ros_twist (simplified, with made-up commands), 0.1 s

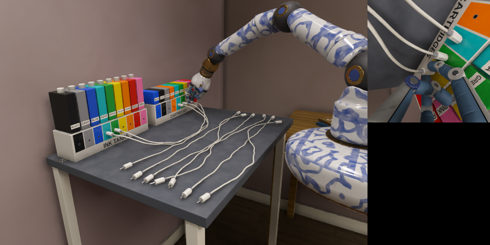R 745 -206 57, 53 2 -85, 84 3 53, 18, tips 0 27 101, 11 -1 147, -13 1 147. Base. Camera 36 803 352, 57 -76 -31, -81 -59 -4

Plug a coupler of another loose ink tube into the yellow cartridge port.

twist: {linear: {x: 0.000, y: 0.000, z: 0.000}, angular: {x: 0.00, y: 0.00, z: 0.00}}
gripper: {position: 0.026}
thumb: {thumb_x: 0.000, thumb_y: -0.001, thumb_z: -0.009}
index: {index_x: 0.094, index_y: 0.013, index_z: 0.021}
middle: {middle_x: -0.094, middle_y: 0.013, middle_z: 0.021}
cmd_vel: {linear: {x: 0.000, y: 0.000}, angular: {z: 0.00}}
